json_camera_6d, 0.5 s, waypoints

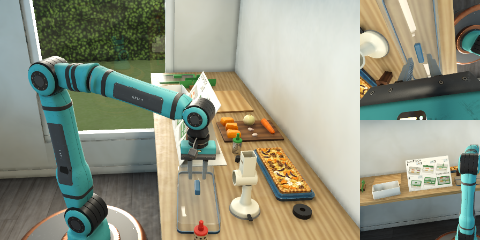R 58 183 1145, -1 90 43, -100 -1 1, 34. Base. Camera 761, 1 -90 -43
{"arm": {"position": [0.058, 0.183, 1.145], "rotation": [-0.011, 0.430, -0.903, -1.000, -0.011, 0.007], "gripper": 0.034}, "base": [0.000, 0.000, 0.000]}

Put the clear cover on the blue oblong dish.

{"arm": {"position": [0.060, 0.221, 1.164], "rotation": [-0.012, 0.429, -0.903, -1.000, -0.011, 0.008], "gripper": 0.034}, "base": [0.000, 0.000, 0.000]}
